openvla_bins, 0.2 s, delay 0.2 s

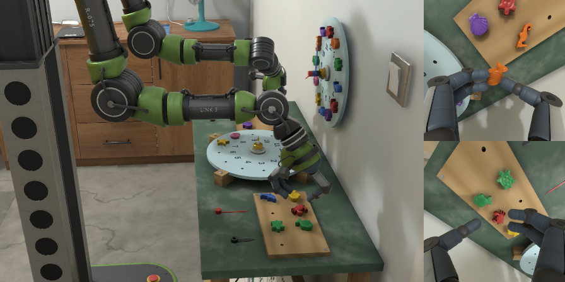R 203 136 1195, 5 87 49, -85 -22 48, 41, tips 0 -30 129, 12 29 131, -12 28 131. L 200 -95 1658, 6 86 50, 59 -43 68, 17, tips 0 17 129, 12 -16 131, -12 -16 131. Base. Camera 728, -1 -90 -44

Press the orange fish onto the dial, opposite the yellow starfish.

131 134 129 129 128 128 82 128 128 128 128 128 128 128 128 128 133 143 94 128 140 133 3 128 128 128 128 128 128 128 128 128 128 128 128
